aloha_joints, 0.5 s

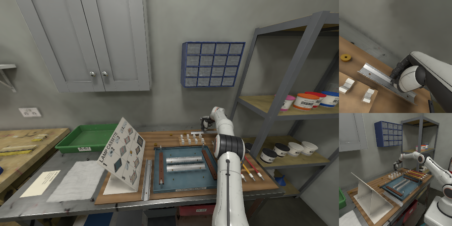R joints 21 54 48 4 50 -41, 868 -248 41, 1 0 -100, 100 -5 1, 0, tips 21 58 176, 33 75 178, 9 76 177, -14 58 82, -30 58 74. Torso joints 435. Base. Head -5 28. Camera 34 148 680, 88 -7 -47, -8 -100 0
[0.375, 0.947, 0.837, 0.068, 0.874, -0.711, 0.00, 0.021, 0.058, 0.176, 0.033, 0.075, 0.178, 0.009, 0.076, 0.177, -0.014, 0.058, 0.082, -0.030, 0.058, 0.074, 0.435, 0.000, 0.000, 0.000, -0.082, 0.482]

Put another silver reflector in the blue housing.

[0.368, 0.905, 0.843, 0.040, 0.912, -0.698, 0.00, 0.024, 0.079, 0.167, 0.031, 0.065, 0.174, 0.008, 0.066, 0.172, -0.014, 0.061, 0.080, -0.030, 0.059, 0.073, 0.435, 0.000, 0.000, 0.000, -0.082, 0.482]
